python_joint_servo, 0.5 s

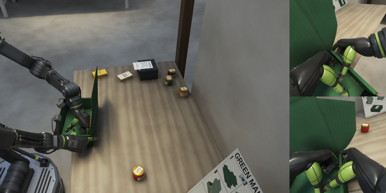R joints 90 26 -143 92 150 26 29, 536 -61 49, 6 77 -64, 97 -21 -15, 72, tips 27 -17 122, 20 102 125, 5 39 63, -9 37 59, -21 38 54. L joints 43 9 -52 77 43 -67 36, 505 -58 44, -32 -30 -90, -92 33 21, 68, tips 15 19 120, 12 -88 128, 6 -40 64, -10 -38 59, -21 -37 54. Torso joints 449. Base. Camera 824 -826 989, -1 75 -67, 100 2 1
right.servo_j([1.579, 0.462, -2.504, 1.609, 2.621, 0.454, 0.510])
right.gripper.move(0.072)
right.move_thumb(0.027, -0.017, 0.122)
right.move_index(0.020, 0.102, 0.125)
right.move_middle(0.005, 0.039, 0.063)
right.move_ring(-0.009, 0.037, 0.059)
right.move_little(-0.021, 0.038, 0.054)
left.servo_j([0.750, 0.159, -0.900, 1.341, 0.757, -1.173, 0.628])
left.gripper.move(0.068)
left.move_thumb(0.015, 0.019, 0.120)
left.move_index(0.012, -0.088, 0.128)
left.move_middle(0.006, -0.040, 0.064)
left.move_ring(-0.010, -0.038, 0.059)
left.move_little(-0.021, -0.037, 0.054)
torso.move(0.449)
base.move(0.000, 0.000, 0.000)

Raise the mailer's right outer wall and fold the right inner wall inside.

right.servo_j([1.603, 0.441, -2.515, 1.637, 2.654, 0.458, 0.497])
right.gripper.move(0.079)
right.move_thumb(0.032, -0.017, 0.121)
right.move_index(0.022, 0.111, 0.123)
right.move_middle(0.007, 0.044, 0.066)
right.move_ring(-0.010, 0.037, 0.059)
right.move_little(-0.020, 0.037, 0.055)
left.servo_j([0.724, 0.246, -0.869, 1.439, 0.832, -1.210, 0.584])
left.move_thumb(0.015, 0.018, 0.120)
left.move_index(0.017, -0.093, 0.127)
left.move_ring(-0.009, -0.038, 0.059)
left.move_little(-0.020, -0.037, 0.054)
